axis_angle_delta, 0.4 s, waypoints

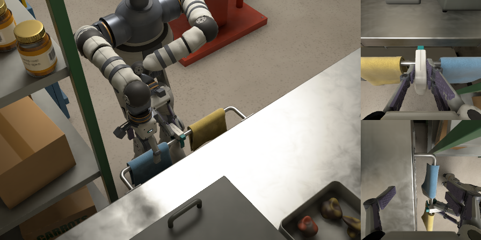R 510 -310 1016, 0 0 -100, -100 0 0, 110. L 423 -151 902, 80 0 -60, 1 -100 0, 24. Camera 1198 -656 2027, -53 37 -76, 60 80 -3

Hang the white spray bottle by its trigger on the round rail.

right position: -0.1 0.0 0.0
left position: -0.2 0.0 0.0; rotation: 0.29 -0.85 0.43 0.1; gripper: 5.0
